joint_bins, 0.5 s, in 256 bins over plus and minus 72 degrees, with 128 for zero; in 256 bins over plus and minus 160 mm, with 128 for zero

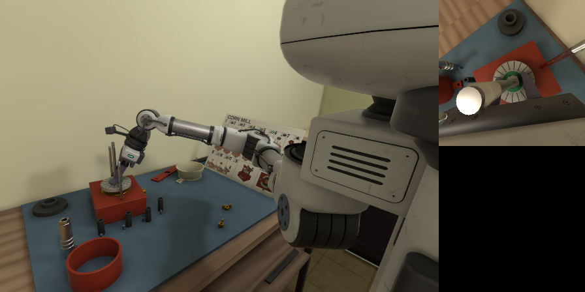R joints 45 89 -80 93 -83 72 -17, 835 105 1020, 23 44 -87, 90 -44 1, 41. Torso joints 671. Base. Camera 140 353 1362, 65 -69 -30, -71 -70 7

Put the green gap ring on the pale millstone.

128 128 128 128 128 128 128 136 128 128 128 128
